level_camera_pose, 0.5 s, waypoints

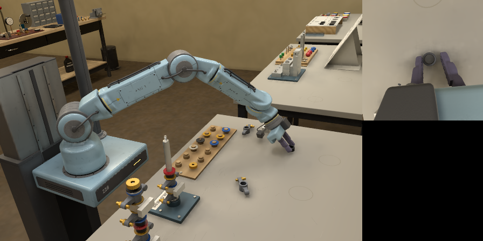R 353 647 1082, 56 77 -32, -50 0 -87, 33. Base. Camera 666, -4 43 90, 100 9 0
R588662521556577468450500413033 B500500500

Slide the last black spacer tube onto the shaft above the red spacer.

R588662521556576468450500413016
